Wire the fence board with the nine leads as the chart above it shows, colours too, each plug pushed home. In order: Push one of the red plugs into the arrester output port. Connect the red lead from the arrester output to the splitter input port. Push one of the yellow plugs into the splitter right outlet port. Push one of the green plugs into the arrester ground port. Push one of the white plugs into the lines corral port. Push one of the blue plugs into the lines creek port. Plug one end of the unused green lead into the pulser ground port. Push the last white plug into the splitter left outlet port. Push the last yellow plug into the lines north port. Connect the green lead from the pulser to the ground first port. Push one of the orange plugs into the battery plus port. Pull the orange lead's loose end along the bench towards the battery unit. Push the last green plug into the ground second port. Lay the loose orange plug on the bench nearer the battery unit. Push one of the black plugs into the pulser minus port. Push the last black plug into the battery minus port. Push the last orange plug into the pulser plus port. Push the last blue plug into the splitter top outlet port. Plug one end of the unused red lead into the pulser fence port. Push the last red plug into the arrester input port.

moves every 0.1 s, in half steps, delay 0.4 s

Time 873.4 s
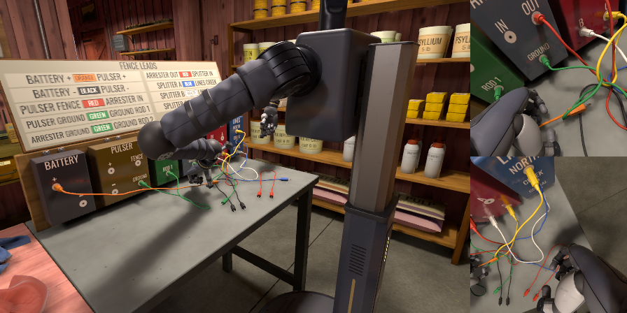C518 R527569544467548419504587550016t517525606i517569608m507543574r490541566l478539559e621508576 L465613500509599511573501432017t517475606i517431607m506456574r490459566l478461560e452539405

hold
Lt501495500i501505500
hold
hold
Li500505500
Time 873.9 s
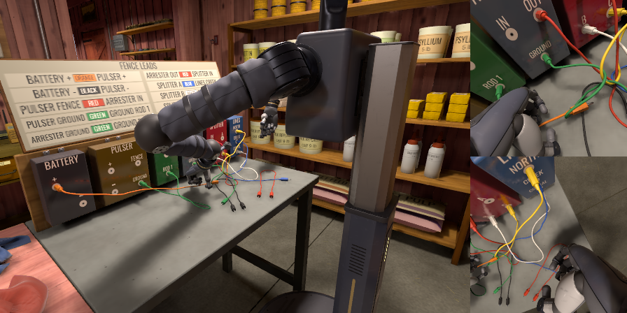C518 R527569544467548419504587550016t517525606i517569608m507543574r490541566l478539559e621508576 L464614499509599510573500432017t517475606i517431607m506456574r490459566l478461560e450536407

Lt500499500i500505500
Lt500499500i500505500
Lt500497500i501505500
Lt500496500i501505500
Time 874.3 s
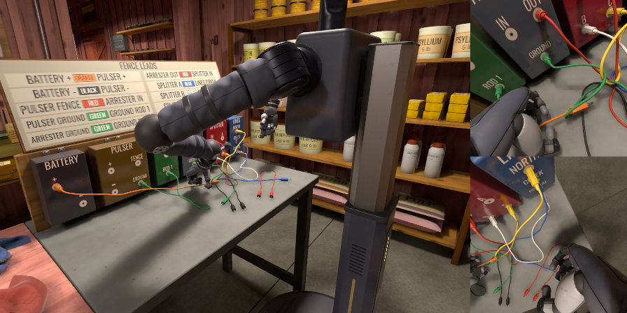C518 R527569544467548419504587550016t517525606i517569608m507543574r490541566l478539559e621508576 L464614499510599510573500432010t517471606i518435608m506456574r490459566l478461560e450536407

Lt500496500i501505500
Lt500497500i500505500
Lt500497500i500505500
Lt500497500i500504500
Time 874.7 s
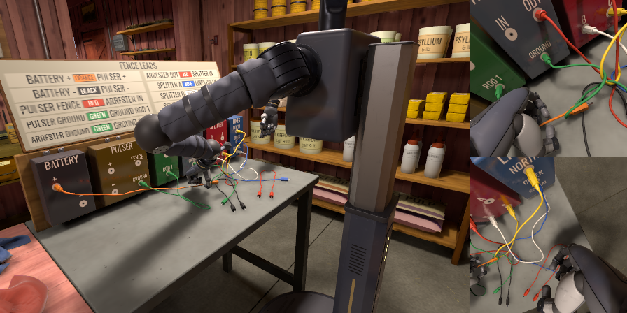C518 R527569544467548419504587550016t517525606i517569608m507543574r490541566l478539559e621508576 L464614499510599510573500432006t518469606i518440608m506456574r490459566l478461560e450536407

Lt500497500i501505499
Lt500496500i501505499
Lt500495499i501505498
Lt500500499i500501499
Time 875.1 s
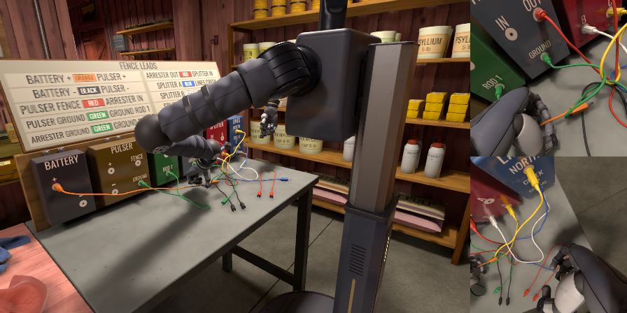C518 R527569544467548419504587550016t517525606i517569608m507543574r490541566l478539559e621508576 L464614499510599510573500432000t518465606i519446608m506456574r490459566l478461560e450536407

Lt500496497i501505496r500500499l501500499
Lt501492495i502508494m500500497r500500497l501500497
Lt501489494i502511493
Lm500500497r500500497
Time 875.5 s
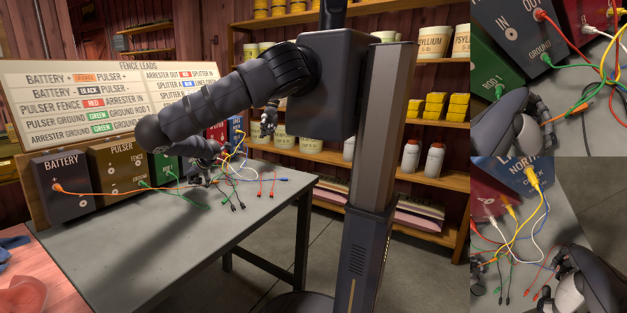C518 R527569544467548419504587550016t517525606i517569608m507543574r490541566l478539559e621508576 L464614499510599510573500432000t518463607i519448609m506456574r490459566l478461560e450536407

Li498509495m500500497r500500497l501499497
Li501510494m500500497
Lt501491496m500500497r500500497
Lm500500497r500500497l500500498
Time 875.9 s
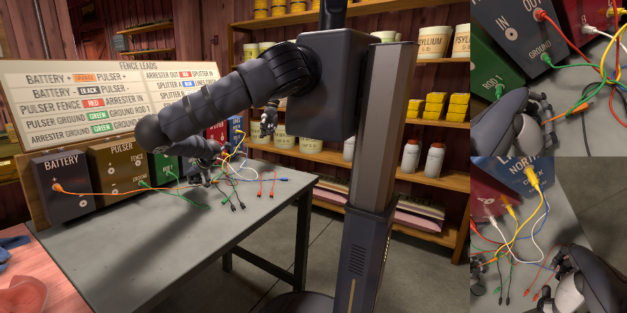C518 R527569544467548419504587550016t517525606i517569608m507543574r490541566l478539559e621508576 L464614499510599510573500432000t519463606i523449608m506456572r490460564l479461557e450536407

Lm500500497l500500498
L500500500m500500497r500499497l500500498
Lm500500497l500499498
Lm500499498
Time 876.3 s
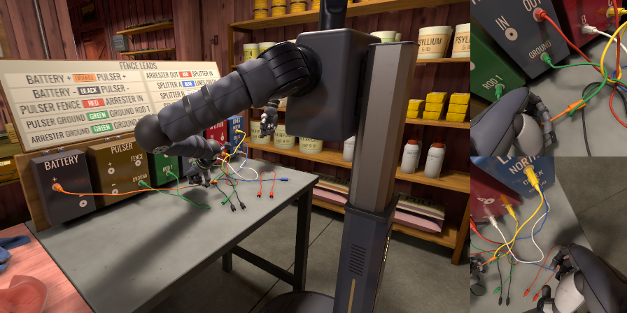C518 R527569544467548419504587550016t517525606i517569608m507543574r490541566l478539559e621508576 L464614499510599510573500432000t518461605i519450607m506456568r490460561l479460555e450536407

Lm500499498r499499499
Ll500499499
Lr500499499
Lr500499499
L500498500500500502500
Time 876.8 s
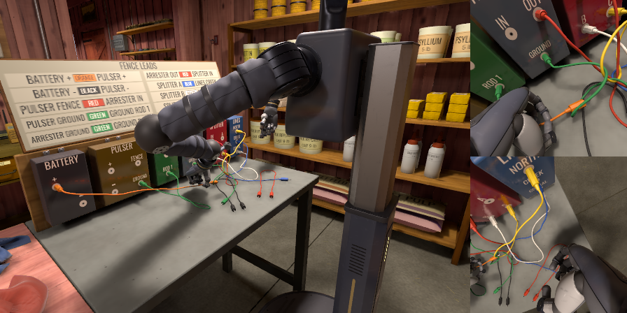C518 R527569544467548419504587550016t517525606i517569608m507543574r490541566l478539559e621508576 L464614499510599510573500432000t518461605i519450607m506456564r490459557l479459551e450536407

L502494502495500505500
L503488505490500508500r500499500
L503482505485500513500
L503476507482502519500
L504466511477502520500t501491496
L506460511475500521500
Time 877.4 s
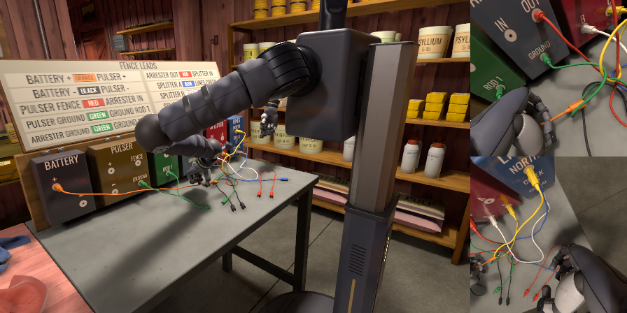C518 R527569544467548419504587550016t517525606i517569608m507543574r490541566l478539559e621508576 L464613499508599509573500432000t518461605i519450607m506455563r490458556l478459551e450536408

L505454513477500522500
L505452513479500520500
L503452513482500517500
L504458511485500513500
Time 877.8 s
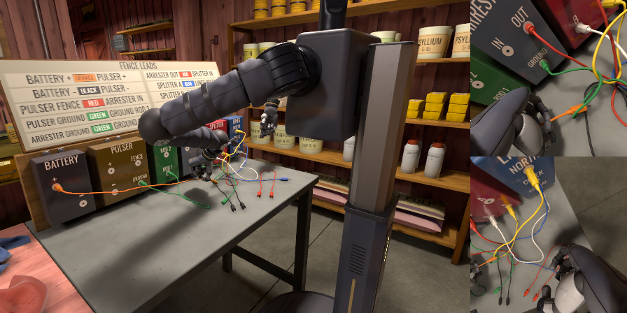C518 R527569544467548419504587550016t517525606i517569608m507543574r490541566l478539559e621508576 L464607500494600493573500432000t517461605i519450607m506455563r490457556l478458551e449533416

L502468509490500508500
L503478505493500505500
L502488502497500504500
hold
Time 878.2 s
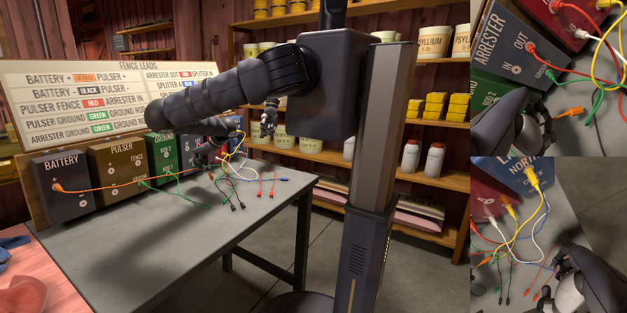C518 R527569544467548419504587550016t517525606i517569608m507543574r490541566l478539559e621508576 L465597502480596479573500432000t517461605i519450607m506455563r490457556l478458551e450529429

L500500500
hold
hold
L501500488500498498500
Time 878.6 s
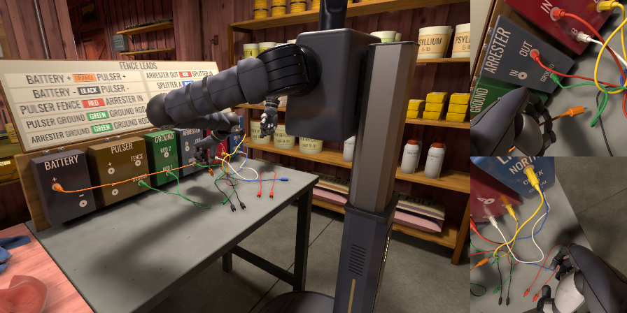C518 R527569544467548419504587550016t517525606i517569608m507543574r490541566l478539559e621508576 L465592503476594475573500432000t517461605i519450607m506455563r490457556l478458551e450526433

L499498473503496496500
L497496454508496493500
L495494438510494492500
L493494419512490490500
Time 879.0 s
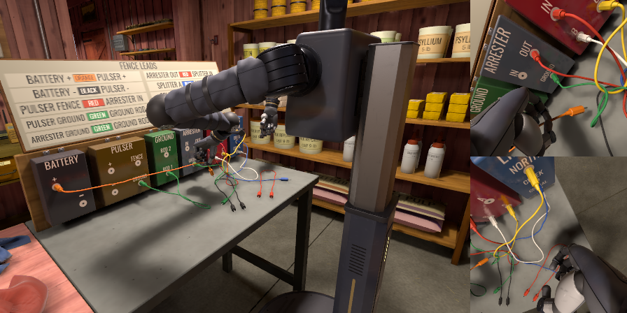C518 R527569544467548419504587550016t517525606i517569608m507543574r490541566l478539559e621508576 L465592503476594475573500432000t517461605i519450607m506455563r490457556l478458551e450526433

L492494404513488488500
L489498399513486488500
L486500401512484490500
L484502403512482492500
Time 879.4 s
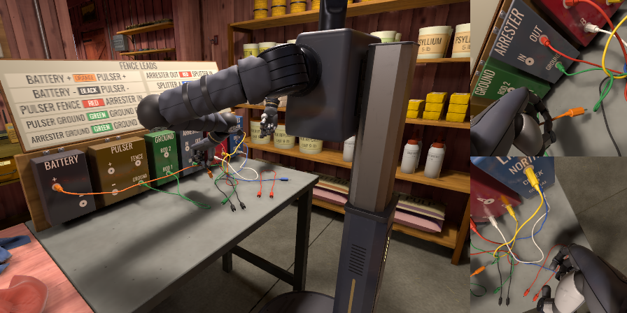C518 R527569544467548419504587550016t517525606i517569608m507543574r490541566l478539559e621508576 L464592492482596480576501435000t517460605i519450608m506455563r490457556l478458551e447526423

L485504407510484492500
L491504437507488495500
L494502468
L497502485500496498500
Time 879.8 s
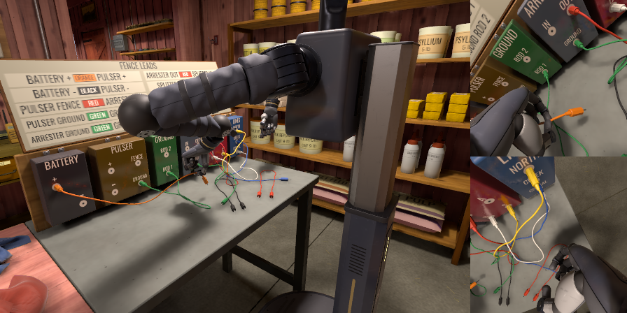C518 R527569544467548419504587550016t517525606i517569608m507543574r490541566l478539559e621508576 L462591471492599489583501444000t517460605i519450608m506455563r490457556l478458551e447523398

L497502487500496498500
L497502487
L497502485502498500500
L497502483502496498500
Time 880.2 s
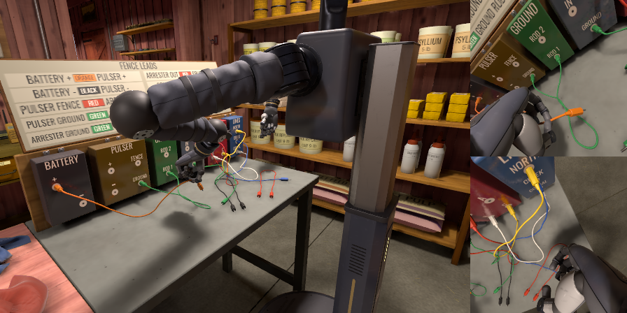C518 R527569544467548419504587550016t517525606i517569608m507543574r490541566l478539559e621508576 L460592459495600493587501450000t517460605i519450608m506455563r490457556l478458551e450520380

L497502483502496498500e503486486
L495502485502496498500e502482490
L503502495502498498500e490472508
L508504500503500496500e476448536
